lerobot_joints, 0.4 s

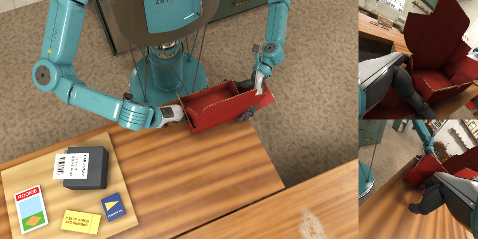R joints 49 40 -48 100 83 -72 -47, 456 -134 30, 0 4 -100, 3 100 4, 24, tips 15 21 124, 15 77 126, 6 44 74. L joints 15 39 -33 102 93 -24 13, 457 83 22, -6 -92 -38, -100 7 -2, 96, tips 10 33 110, 19 -122 114, 4 -113 121. Torso joints 268. Base. Camera 784 -237 930, -34 13 -93, 37 93 -1
{"right_j1.pos": 49.3, "right_j2.pos": 40.3, "right_j3.pos": -48.4, "right_j4.pos": 100.2, "right_j5.pos": 83.3, "right_j6.pos": -71.5, "right_j7.pos": -47.4, "right_grip.pos": 25, "right_thumb_x.pos": 15.4, "right_thumb_y.pos": 21.1, "right_thumb_z.pos": 124.0, "right_index_x.pos": 14.6, "right_index_y.pos": 77.2, "right_index_z.pos": 126.0, "right_middle_x.pos": 6.0, "right_middle_y.pos": 43.8, "right_middle_z.pos": 74.2, "left_j1.pos": 15.2, "left_j2.pos": 38.5, "left_j3.pos": -33.5, "left_j4.pos": 102.4, "left_j5.pos": 93.2, "left_j6.pos": -23.8, "left_j7.pos": 13.3, "left_grip.pos": 100, "left_thumb_x.pos": 10.3, "left_thumb_y.pos": 32.6, "left_thumb_z.pos": 110.0, "left_index_x.pos": 18.6, "left_index_y.pos": -121.8, "left_index_z.pos": 114.5, "left_middle_x.pos": 4.0, "left_middle_y.pos": -112.8, "left_middle_z.pos": 121.5, "t1.pos": 268.1, "forward.pos": 0.0, "left.pos": 0.0, "turn_left.pos": 0.0}

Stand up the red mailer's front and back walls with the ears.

{"right_j1.pos": 49.9, "right_j2.pos": 39.7, "right_j3.pos": -49.4, "right_j4.pos": 100.6, "right_j5.pos": 82.0, "right_j6.pos": -72.3, "right_j7.pos": -46.2, "right_grip.pos": 26, "right_thumb_x.pos": 15.4, "right_thumb_y.pos": 21.2, "right_thumb_z.pos": 124.0, "right_index_x.pos": 15.4, "right_index_y.pos": 78.8, "right_index_z.pos": 125.9, "right_middle_x.pos": 5.6, "right_middle_y.pos": 44.1, "right_middle_z.pos": 74.6, "left_j1.pos": 15.1, "left_j2.pos": 37.4, "left_j3.pos": -34.8, "left_j4.pos": 102.9, "left_j5.pos": 90.6, "left_j6.pos": -21.8, "left_j7.pos": 14.9, "left_grip.pos": 100, "left_thumb_x.pos": 15.1, "left_thumb_y.pos": 27.1, "left_thumb_z.pos": 114.5, "left_index_x.pos": 20.7, "left_index_y.pos": -115.4, "left_index_z.pos": 117.5, "left_middle_x.pos": 4.0, "left_middle_y.pos": -111.3, "left_middle_z.pos": 122.0, "t1.pos": 268.0, "forward.pos": -0.1, "left.pos": -0.1, "turn_left.pos": 0.0}
